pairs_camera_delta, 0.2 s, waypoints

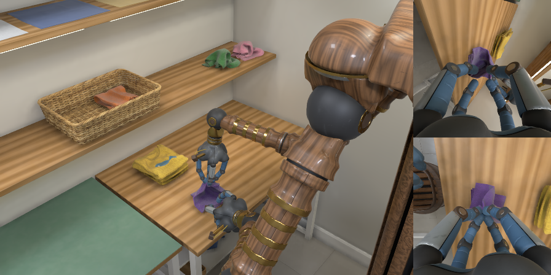R 12 177 1667, -10 89 45, -5 -45 89, 9, tips 0 -12 180, 13 1 181, 0 17 180, -6 1 177. L 46 271 1532, -38 -3 93, -91 -17 -38, 34, tips 0 27 179, 26 0 179, 0 -27 179, -26 0 179. Base. Camera 1196, -3 -83 -55

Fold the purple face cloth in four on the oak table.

R: position x=-1 y=-16 z=-11 rotation rx=+0.7 ry=-1.5 rz=-0.4 grip=-9 thumb thumb_x=+0 thumb_y=+34 thumb_z=-26 index index_x=-47 index_y=-1 index_z=-40 middle middle_x=+0 middle_y=-46 middle_z=-37 ring ring_x=+38 ring_y=-2 ring_z=-34 | L: position x=+0 y=+0 z=+0 grip=+1 thumb thumb_x=+0 thumb_y=+0 thumb_z=+0 index index_x=+0 index_y=+0 index_z=+0 middle middle_x=+0 middle_y=+0 middle_z=+0 ring ring_x=+0 ring_y=+0 ring_z=+0 | base forward=+0 left=+0 turn_left=+0.0
